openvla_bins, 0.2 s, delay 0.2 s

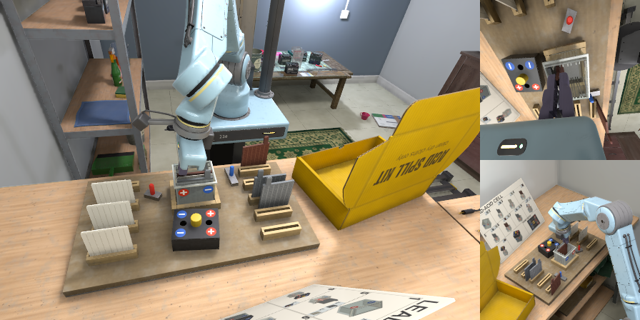R -119 13 572, -29 77 57, -24 -63 74, 4. Camera 513, 8 -77 -63

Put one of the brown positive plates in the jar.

128 128 128 128 128 128 68
